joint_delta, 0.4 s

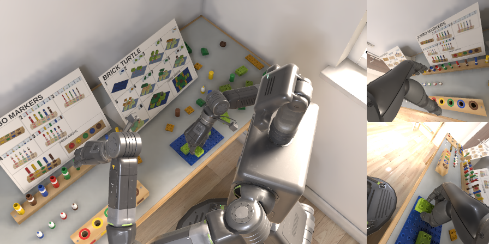R joints -16 42 -18 133 48 -65 -26, 232 -155 58, -1 0 -100, 46 89 0, 14, tips 15 28 124, 15 68 125, 6 45 63, -10 43 56, -22 42 51. L joints 65 33 -48 116 45 -107 57, 469 136 336, 0 0 -100, -100 0 0, 96, tips 15 12 123, 21 -106 124, 4 -106 125, -13 -107 122, -28 -104 102. Torso joints 372. Base. Camera 92 596 1455, 14 -51 -85, -95 -32 4

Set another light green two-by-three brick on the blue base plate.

R495496495486492515494487t503530489i504472489m500500500r500500500l500500500 B500500500
